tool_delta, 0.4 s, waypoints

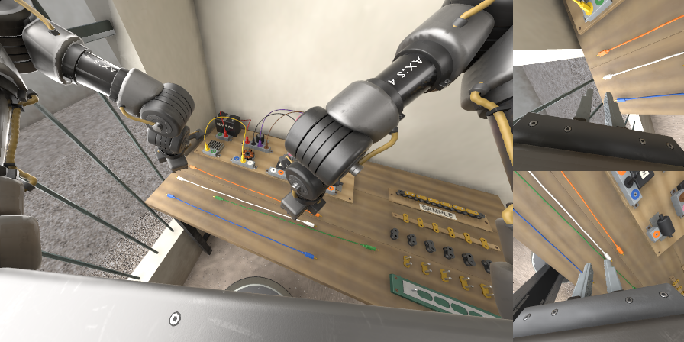R 122 436 221, 11 98 17, 75 -20 63, 21. L -280 441 394, -36 86 35, 41 49 -77, 21. Base. Camera 578, 0 78 63, 100 0 0

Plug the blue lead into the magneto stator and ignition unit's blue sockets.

R437481516501469477500 L464527516498484552500 B500500500
